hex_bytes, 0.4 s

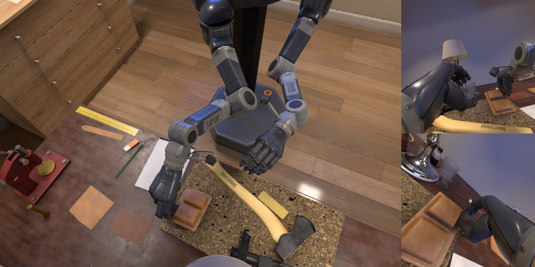R -161 801 229, -18 93 -32, -32 -36 -88, 34, tips 15 23 124, 23 72 125, 6 72 125, -10 40 58, -21 40 52. L 74 704 329, -73 48 -49, 12 78 61, 46, tips 15 -16 124, 21 -77 125, 4 -77 126, -12 -78 122, -28 -80 109. Camera 1633, -7 85 52, 100 8 0

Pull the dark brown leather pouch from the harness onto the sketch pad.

7E878E6AD47580283ACE780183F7E37FF7E17F57FA7EE7EF7F28087F78008008008E47B57996B99074CF865800800800800800800800800800800800800800800800
